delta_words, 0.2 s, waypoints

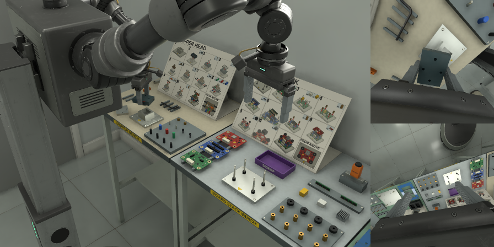R 189 461 781, 0 100 0, -58 0 82, 110. L -204 826 1488, 0 100 0, -39 0 -92, 58. Base. Camera 1774, -1 54 84, 100 1 0

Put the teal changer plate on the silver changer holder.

R right 0 L right 11 down 5 near 35 cw 25 close 10 B500500500
